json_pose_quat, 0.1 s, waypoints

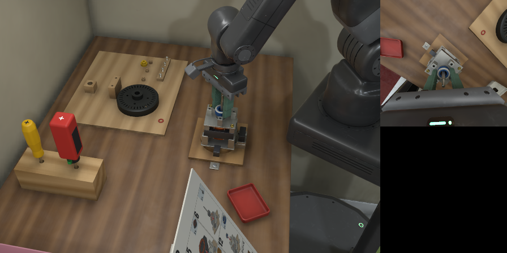R 313 212 923, 0 0 -100, 94 -33 0, 31. Camera -86 896 1633, 42 -58 -70, -81 -59 1
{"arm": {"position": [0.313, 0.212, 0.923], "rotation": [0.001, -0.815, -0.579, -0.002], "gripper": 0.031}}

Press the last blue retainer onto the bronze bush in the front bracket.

{"arm": {"rotation": [-0.003, -0.815, -0.579, -0.002], "gripper": 0.022}}
